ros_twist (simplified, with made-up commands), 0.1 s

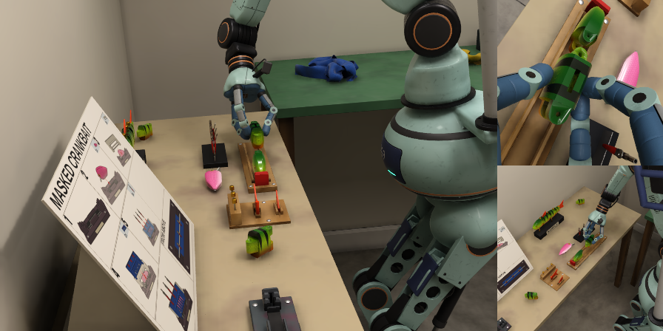R 393 49 924, -2 70 -71, 100 7 5, 20, tips 0 -34 147, 7 5 146, -10 6 148. Base. Camera 478 1419 1398, -5 -93 -38, -100 8 -6

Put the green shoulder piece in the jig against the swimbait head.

twist: {linear: {x: 0.004, y: 0.008, z: 0.000}, angular: {x: 0.00, y: 0.00, z: 0.00}}
gripper: {position: 0.005}
thumb: {thumb_x: 0.000, thumb_y: 0.000, thumb_z: 0.000}
index: {index_x: 0.000, index_y: 0.000, index_z: 0.000}
middle: {middle_x: 0.000, middle_y: 0.000, middle_z: 0.000}
cmd_vel: {linear: {x: 0.000, y: 0.000}, angular: {z: 0.00}}
